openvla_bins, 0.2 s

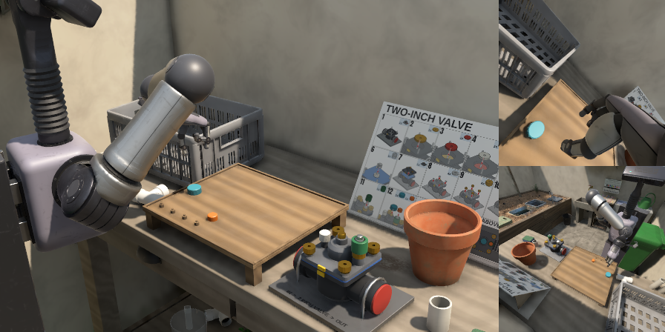R -134 -45 1477, 5 91 42, 82 -27 51, 31, tips 13 9 104, 13 69 105, 5 36 62, -8 34 55. Base. Camera 768, -4 -91 -42

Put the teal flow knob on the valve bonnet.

124 143 141 129 127 127 97 128 128 128 128 128 128 128 128 128 128 128 128 128 128 128
